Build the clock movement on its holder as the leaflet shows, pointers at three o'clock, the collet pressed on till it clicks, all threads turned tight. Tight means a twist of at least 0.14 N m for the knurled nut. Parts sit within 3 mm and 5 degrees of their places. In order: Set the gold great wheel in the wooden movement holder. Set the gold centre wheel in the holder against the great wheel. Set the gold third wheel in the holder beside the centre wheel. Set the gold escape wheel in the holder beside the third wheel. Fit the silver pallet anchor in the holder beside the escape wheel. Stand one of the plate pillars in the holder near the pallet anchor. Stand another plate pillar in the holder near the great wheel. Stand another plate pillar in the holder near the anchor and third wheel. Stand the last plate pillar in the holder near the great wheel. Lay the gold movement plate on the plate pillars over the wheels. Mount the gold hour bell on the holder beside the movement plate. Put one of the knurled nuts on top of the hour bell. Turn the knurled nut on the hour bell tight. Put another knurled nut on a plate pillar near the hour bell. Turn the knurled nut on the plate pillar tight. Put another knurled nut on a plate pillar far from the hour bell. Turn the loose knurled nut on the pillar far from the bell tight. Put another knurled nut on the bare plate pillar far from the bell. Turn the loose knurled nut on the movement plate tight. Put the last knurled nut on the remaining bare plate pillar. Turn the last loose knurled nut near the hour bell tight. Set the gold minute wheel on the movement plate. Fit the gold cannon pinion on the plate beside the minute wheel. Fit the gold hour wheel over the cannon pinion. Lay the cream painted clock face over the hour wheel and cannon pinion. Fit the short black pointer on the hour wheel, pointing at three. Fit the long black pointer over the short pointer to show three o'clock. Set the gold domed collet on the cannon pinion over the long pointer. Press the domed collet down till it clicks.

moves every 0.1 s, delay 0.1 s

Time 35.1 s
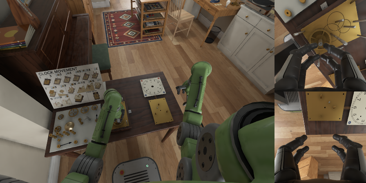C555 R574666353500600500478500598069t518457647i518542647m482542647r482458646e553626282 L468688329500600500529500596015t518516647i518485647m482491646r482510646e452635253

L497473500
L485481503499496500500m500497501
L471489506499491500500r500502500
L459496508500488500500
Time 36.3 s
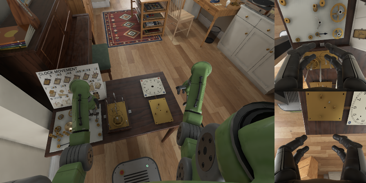C555 R574666353500600500478500598069t518457647i518542647m482542647r482458646e553626282 L426682338501600499487501599024t518520647i518480647m482480647r482520647e442630264

L451512510501486501500
L451512510501486501500
L451511510501486501500
L451511510501486502500
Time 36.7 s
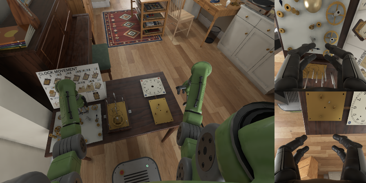C555 R575666353500600500478500598069t518457647i518542647m482542647r482458646e553626282 L405687343501600499466501594024t518520647i518480647m482480647r482520647e433628271

L453510510501486502500
L462508509501489501500
L472507506501492501500e484494513
L485508503
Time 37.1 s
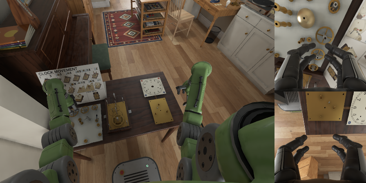C555 R575666352500600500478500598069t518457647i518542647m482542647r482458646e553626282 L386692347501600499449501586024t518520647i518480647m482480647r482520647e423624280

L496509500501498501500
L500506499
hold
hold
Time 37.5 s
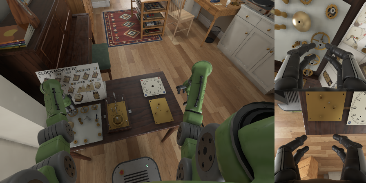C555 R575665352500600500478500598069t518457647i518542647m482542647r482458646e553625282 L382695348501600500445501583024t518520647i518480647m482480647r482520647e421623281

hold
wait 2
L501499499
L502499500
hold
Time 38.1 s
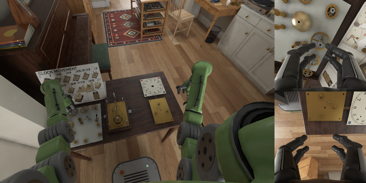C555 R575665352500600500478500598069t518457647i518542647m482542647r482458646e553625282 L382695348500600500445500583024t518520647i518480647m482480647r482520647e421623281

L501499499
hold
hold
L501505500
L502511500
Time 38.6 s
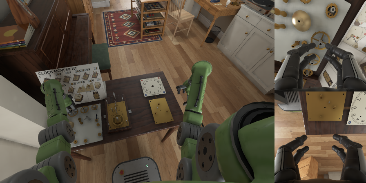C555 R575665352500600500478500598069t518457647i518542647m482542647r482458646e553625282 L382695348500600500445500583024t518520647i518480647m482480647r482520647e421623281

L502513499
L500511500
L500506499
hold
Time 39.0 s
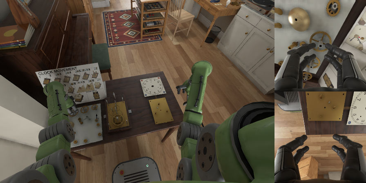C555 R575665352500600500478500598069t518457647i518542647m482542647r482458646e553625282 L383700348500600500445500583024t518520647i518480647m482480647r482520647e421623282

hold
hold
L501500499
L501500500
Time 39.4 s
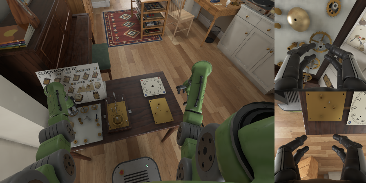C555 R575665352500600500478500598069t518457647i518542647m482542647r482458646e553625282 L383700348500600500445500583024t518520647i518480647m482480647r482520647e421623282

hold
hold
hold
Lt500494500i500505500m500506500r500495500
hold
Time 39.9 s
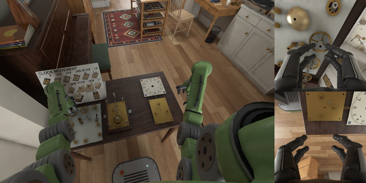C555 R575665352500600500478500598069t518457647i518542647m482542647r482458646e553625282 L383700348500600500445500583024t518520647i518480647m482480647r482520647e421623282

Lt500494500i500505500m500506500r500495500
Lt500494500i500505500m500506500r500495500
Lt500494500i500505500m500506500r500495500
Lt500497500i500506500m500506500r500495500
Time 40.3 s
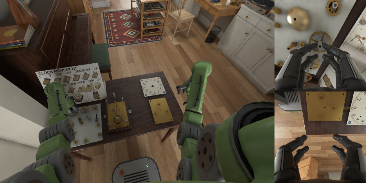C555 R575665352500600500478500598069t518457647i518542647m482542647r482458646e553625282 L383700349500600500445500583010t518512647i518486647m482488647r482514647e421623282

Lt500500499i500501499m500506499r500495500
Lm500505500r500495500
Lm500503500r500494500
Lt500495498i500507498m500504498r500496498
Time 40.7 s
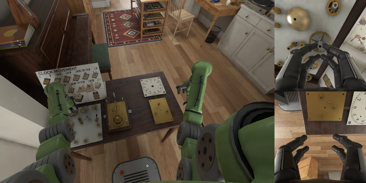C555 R575665352500600500478500598069t518457647i518542647m482542647r482458646e553625282 L383700349500600500445500583010t518512647i518486647m482494647r482508647e421623282

Lt500490497i500515495m500512494r500489494
Lt500485494i500521491m500518489r500483490
L500494499t500485493i500521490m500519489r500482490
L501486499i500521490
